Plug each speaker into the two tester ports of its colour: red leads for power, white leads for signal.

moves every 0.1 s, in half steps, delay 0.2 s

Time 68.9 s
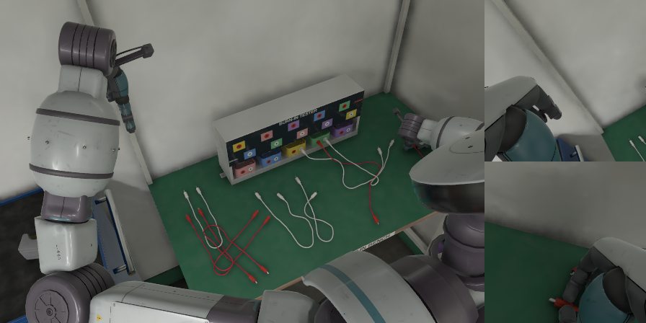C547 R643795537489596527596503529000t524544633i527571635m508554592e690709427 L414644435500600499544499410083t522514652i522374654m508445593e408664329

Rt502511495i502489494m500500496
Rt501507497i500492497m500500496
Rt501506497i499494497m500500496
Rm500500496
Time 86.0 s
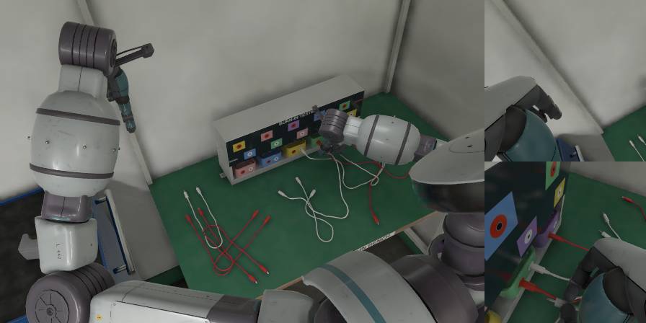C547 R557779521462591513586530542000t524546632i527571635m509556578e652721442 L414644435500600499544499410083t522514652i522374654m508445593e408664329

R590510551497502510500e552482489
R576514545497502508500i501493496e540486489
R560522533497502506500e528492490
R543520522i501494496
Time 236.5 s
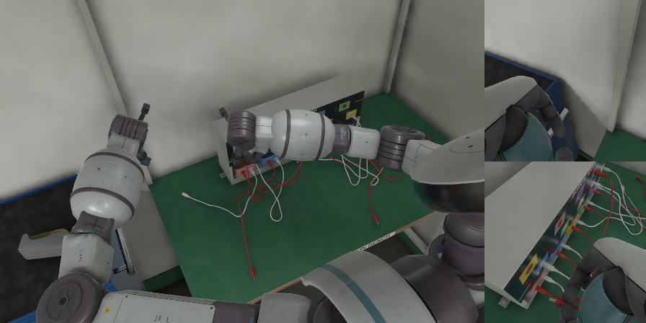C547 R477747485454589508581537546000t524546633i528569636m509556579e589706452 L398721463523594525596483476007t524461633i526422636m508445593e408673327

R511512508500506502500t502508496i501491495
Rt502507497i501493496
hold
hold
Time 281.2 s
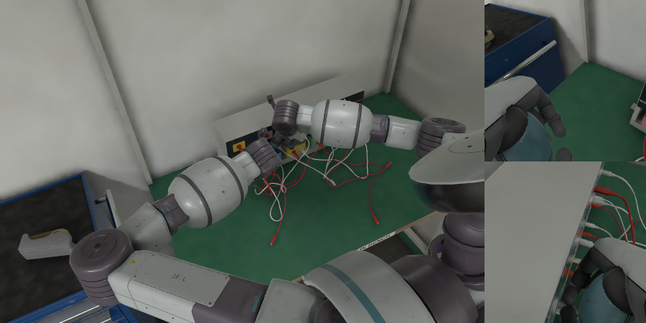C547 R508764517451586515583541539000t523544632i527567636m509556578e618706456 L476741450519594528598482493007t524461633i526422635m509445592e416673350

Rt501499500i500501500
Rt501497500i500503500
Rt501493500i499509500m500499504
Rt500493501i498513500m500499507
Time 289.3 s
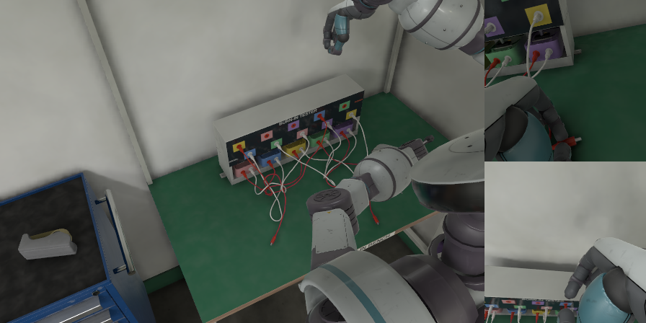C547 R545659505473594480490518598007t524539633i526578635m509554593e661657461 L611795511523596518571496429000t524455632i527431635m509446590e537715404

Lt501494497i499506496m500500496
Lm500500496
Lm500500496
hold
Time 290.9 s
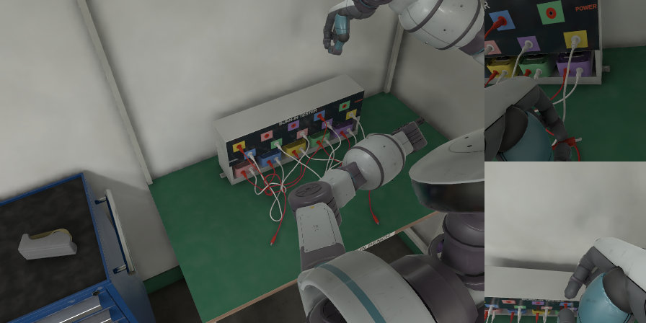C547 R545658505473594480490518598007t524539633i526578635m509554593e661657461 L599778511525595520582490444000t524455633i527431635m509444579e524711407

L405428501494460487500e427436520
L403434499494458487500e427436516
L399440498494456487500t502485492e428440510
L395448499494456485500e426442506
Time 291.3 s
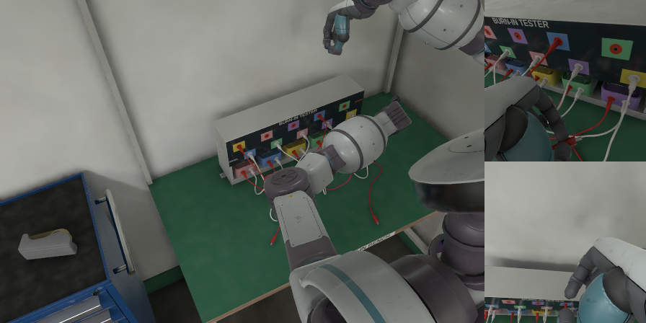C547 R545659505473594480490518598007t524539633i526578635m509554593e661657461 L580763511526594524593482470000t524454633i529431635m509444579e508700412

L393452501498454486500e428452498
L391458501498452486500e431464490
L393472497498454486500e437486485
L399482500500458486500e444500480
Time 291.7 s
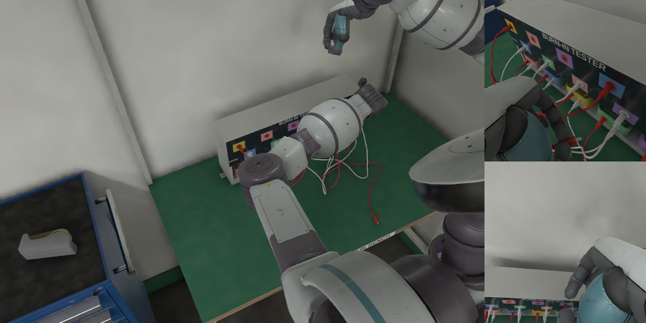C547 R545658505473594480490517598007t524539633i526578635m509554593e662657461 L558751511527591531596471501000t524454633i529431635m509444579e493689413

L413498500502464488500e456512480
L431508500501470492500e468512481
L454512500501480494500
L472514500500488498500t503488494i501513492
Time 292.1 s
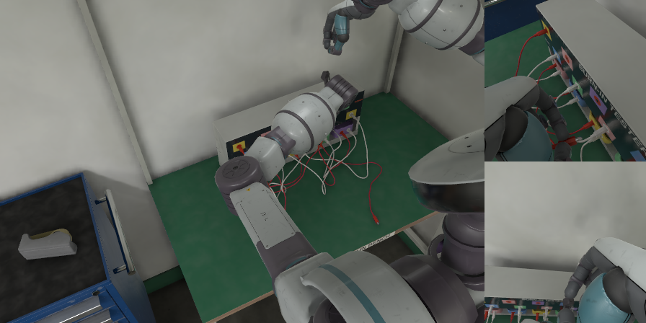C547 R545659505473594480490517598007t524539633i526578635m509554593e661657461 L538747511525588539588462529000t524454633i529431635m509444579e481688409

L486512500502494498500t502492496i500509495m500500499
L494508501t501494497i499507496
L498502500500498500500
hold
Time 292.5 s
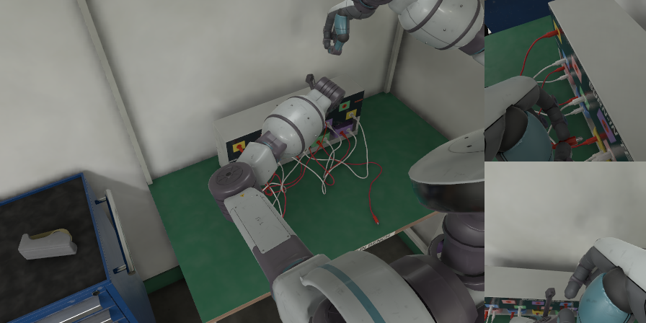C547 R545659505473594480490518598007t524539633i526578635m509554593e661657461 L531749512524587542583459538000t525454633i530432635m509444579e477691407

L500500500
hold
L497500506
L494500513500496500500
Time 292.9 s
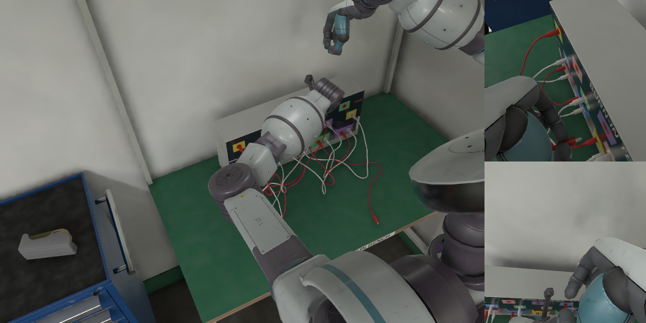C547 R545659505473594480490518598007t524539633i526578635m509554593e661657461 L530750512523587543583459538000t525455633i528432635m509444578e477691407

L489502523498492500500
L487504533498492500500
L487504535498492500500
L488502527t502492496i501508495m500500501
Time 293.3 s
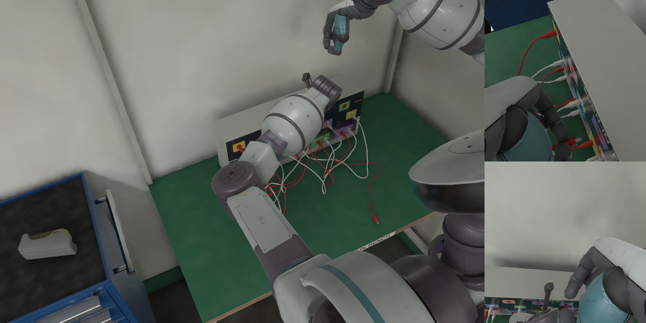C547 R545659505473594480490517598007t524539633i526578635m509554593e661657461 L528750515522588543581459542000t525455633i528432635m509444578e480690408

L492500517t502490495i502510494
L492500511i502509494
L497498508t501494497i501506496
L497498506
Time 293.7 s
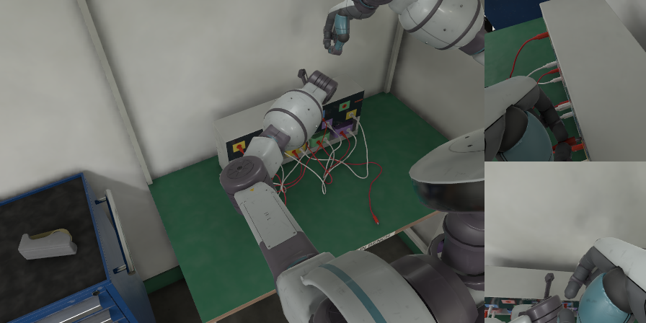C547 R545659505473594480490518598007t524539633i526578635m509554593e661657461 L526751520521588543580459544000t525455633i528432635m509444578e485689410

L497500506t502492496i502508495
Lt502490496i502510495
Lt502489495i502511494
Lt503487494i502513493
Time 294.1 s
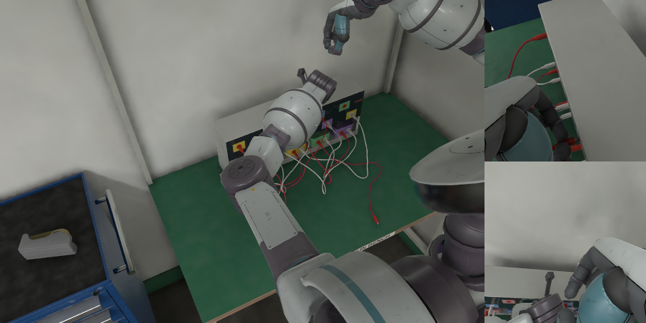C547 R545658504473594480490517598007t524539633i526578635m509554593e661657461 L526750521521588543580459544000t524455632i528431635m509444579e485689410

Lt503486493i503515491
Lt503485492
Lt503484492i503516490
L497500504
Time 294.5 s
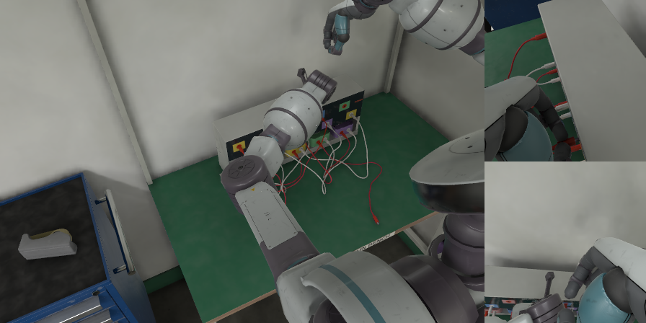C547 R545658504473594480490517598007t524539633i526578635m509554593e661657461 L526750521521588543580459544000t524455633i527431635m509444579e485689410

L497500506
L497500508
L497500510
L495498509e501486504
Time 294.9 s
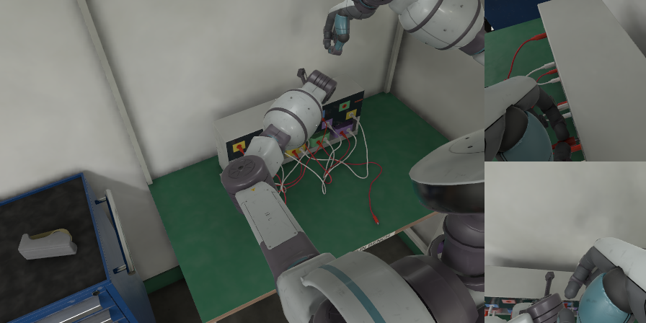C547 R545658504473594480490517598007t524539633i526578635m509554593e661657461 L526751521521588543580459544000t524454633i529431635m509444579e485689411

L494498511e499480506
L492498515e501478508
L494500517e505480509
L494498515e505482507
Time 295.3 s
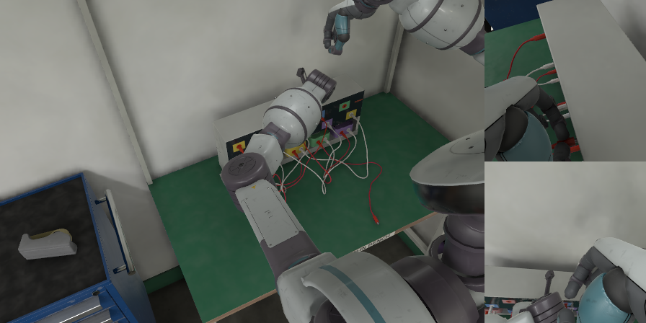C547 R545658504473594480490517598007t524539633i526578635m509554593e661657461 L525750522521588543580459544000t523454633i529431635m509444579e485687411

L494498511e504488503
hold
hold
hold
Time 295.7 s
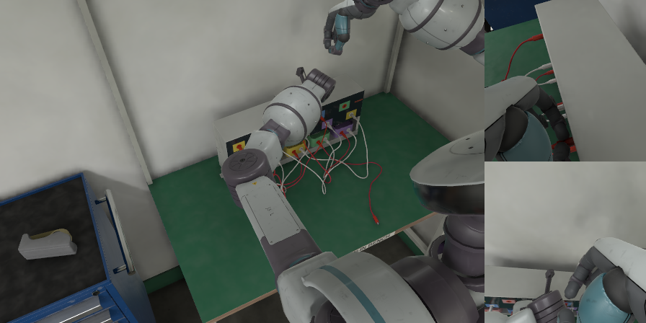C547 R545658504473594481490517598007t524539633i526578635m509554593e661657461 L525750523521588543580459544000t523454633i529431636m509444579e485684412

L500502502500500500500
hold
hold
hold
L500500500500500500500
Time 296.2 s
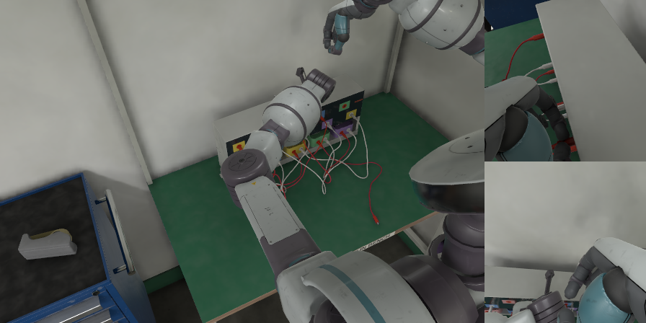C547 R545658505473594480490517598007t524539633i526578635m509554593e661657461 L525750522521588543580459545000t524454633i529431635m509444579e485684412

hold
L500500502
hold
L500500500
hold
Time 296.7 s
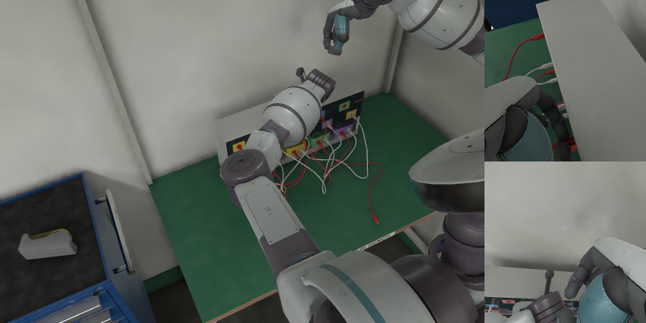C547 R545659505473594480490518598007t524539633i526578635m509554593e661657461 L525751522521588543579459545000t524454633i530431635m509444579e485684412

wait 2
R507508505502500500500 L497500506t502486493i501514492
R517516508504500501500 L494498511500502500500t501494497i500506497
R535528509508500501500 Lt501500500i501500500
R552536505510500501500 L497500506t501501500i502500500
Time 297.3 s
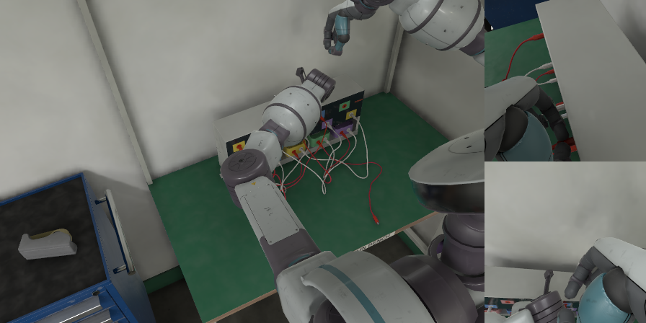C547 R546660505473594481490517598007t524539633i526578635m509554593e662657461 L525750523521588543580459545000t523454633i527431636m509444579e485684412

R573548498514500502500 L500500502t501501500i500499500
R588554490518500503500 L502500498t501501500i500499500
R600554482522500503500 L501496496t501503500i500497500
R598552479522500503500 L499490494t501507501i500492500m500501503
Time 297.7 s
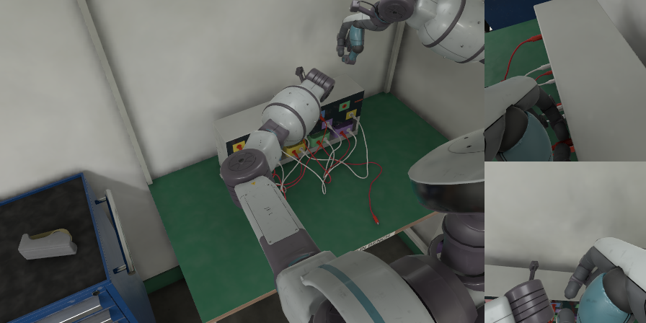C547 R558668506472596490490508599007t524539633i526578635m509554593e675661455 L525750523521588543580459544000t523455633i529430636m509444579e485684412

R583556498520500503500e602496419 L500482488t501507500i499492499m500502508
R561560525518500503500 L503476482500502500500t500503500i498496499m500502509
R538564558516500502500 L500470474500506502500i498499500m500501509
R521568582514500502500 L499464465500514502500m500500506
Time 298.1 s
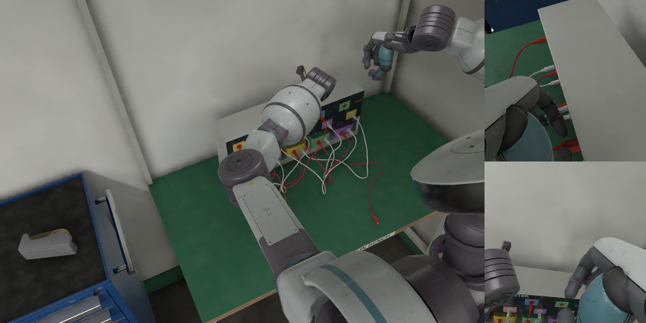C547 R577680505470595505490492599007t524539633i526578635m509554593e699663438 L525747521521588543580459544007t525462633i528422635m509446584e483684411

R510568598514500502500 L496462459498524502500m500499504e441482478
R504568604514502502500 L495468453498536502500e435480473
R503568607516502502500 L491476448497548504500e428482466
R503568607516500502500 L489484448497556506500e427486461
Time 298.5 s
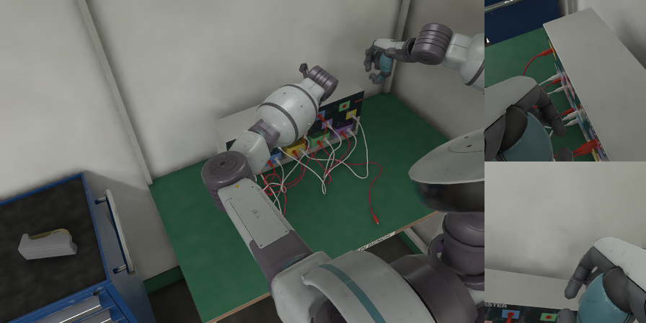C547 R582694523469594514489482598007t524539633i526578635m509554593e703666434 L525740513525588540586460533007t524461633i527422635m509446592e474682408

R508566604514500502500 L487498452497560506500e427490459
R510556598514502504500 L488506456499562506500m500500501e431490456
R514542585514502504500 L488510458499564504500e434492454
R513530566512502502500 L490508458501564504500e438492453
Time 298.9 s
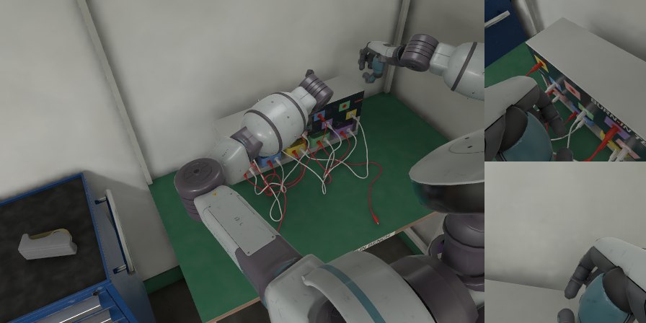C547 R583708545468592523490473596007t524539633i526578635m509554593e697673438 L524738502535590527593465497007t524461633i527422635m509445592e459679400

R514518544508502501500 L490512456501564504500e442494453
R510504528506502501500 L490510456501564504500e446494452
R506500513 L490510458503564505500e448494452
L490514458504562503500e450496451
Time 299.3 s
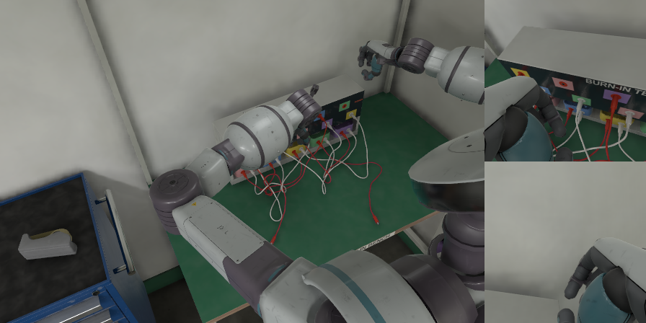C547 R586713557467590529491467594007t524539633i526578635m509554593e694677440 L522740492540591510583468455007t524461633i527422635m509445593e446677391

L492514458504562503500e454498453
L492512458504562503500e458498454
L492514458504564503500e462498454
R500500500 L492512458506564501500e466498457
